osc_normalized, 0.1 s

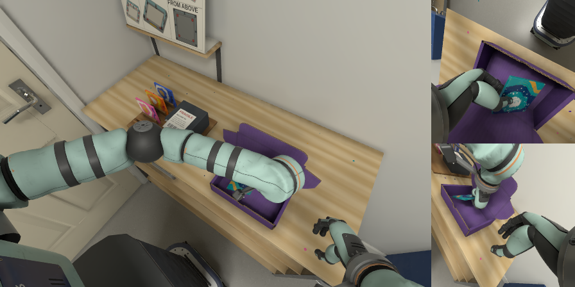R 447 -231 177, -7 12 -99, 88 48 0, 26, tips 13 20 105, 18 59 105, 3 58 105. L 498 -36 90, 23 73 -64, -11 67 73, 1, tips 13 -30 104, 18 -44 106, 4 -44 105. Base. Camera 281 -133 646, 36 40 -84, 68 -73 -6

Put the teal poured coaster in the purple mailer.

[0.000, 0.000, 0.000, 0.000, 0.000, 0.000, 0.35, 0.000, 0.000, 0.000, 0.000, 0.000, 0.000, 0.000, 0.000, 0.000, 0.001, -0.007, -0.057, 0.010, 0.003, -0.015, 1.00, 0.000, 0.000, 0.000, 0.000, 0.000, 0.000, 0.000, 0.000, 0.000, 0.000, 0.000, 0.000]
